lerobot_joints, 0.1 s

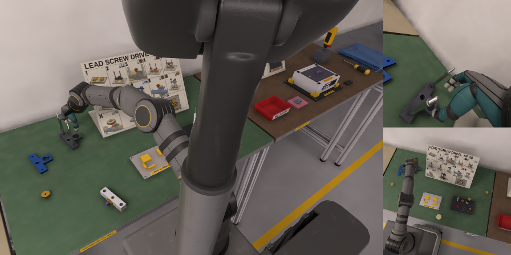R joints 2 61 29 54 -35 34 18, 690 146 79, -1 5 -100, 98 18 0, 52, tips 13 7 104, 18 71 106, 4 71 105. Torso joints 569. Base. Camera -170 282 788, 57 -49 -66, -59 -80 9
{"j1.pos": 2.4, "j2.pos": 61.1, "j3.pos": 28.7, "j4.pos": 53.6, "j5.pos": -34.6, "j6.pos": 34.2, "j7.pos": 17.7, "grip.pos": 64, "thumb_x.pos": 12.7, "thumb_y.pos": 7.2, "thumb_z.pos": 104.3, "index_x.pos": 17.7, "index_y.pos": 71.4, "index_z.pos": 105.6, "middle_x.pos": 3.5, "middle_y.pos": 71.4, "middle_z.pos": 105.3, "t1.pos": 569.4, "forward.pos": 0.0, "left.pos": 0.0, "turn_left.pos": 0.0}

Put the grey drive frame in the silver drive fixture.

{"j1.pos": 1.5, "j2.pos": 65.1, "j3.pos": 26.3, "j4.pos": 54.3, "j5.pos": -35.6, "j6.pos": 28.9, "j7.pos": 19.2, "grip.pos": 64, "thumb_x.pos": 12.8, "thumb_y.pos": 6.9, "thumb_z.pos": 104.3, "index_x.pos": 17.7, "index_y.pos": 71.1, "index_z.pos": 105.6, "middle_x.pos": 3.5, "middle_y.pos": 71.5, "middle_z.pos": 105.3, "t1.pos": 569.4, "forward.pos": 0.0, "left.pos": 0.0, "turn_left.pos": 0.0}
